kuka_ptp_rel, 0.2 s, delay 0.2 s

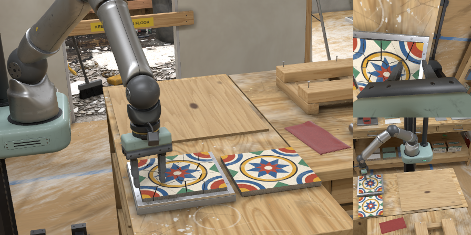R joints 40 43 -28 93 24 50 4, 326 -482 52, 0 0 -100, -99 -16 0, 53. Torso joints 536. Base. Camera 200 -1729 723, 15 91 -38, 98 -18 -5

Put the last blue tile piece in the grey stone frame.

PTP_REL {A1 -1.60, A2 -3.02, A3 0.32, A4 -2.51, A5 -2.88, A6 4.67, A7 -7.25}
GRIP(110.0)
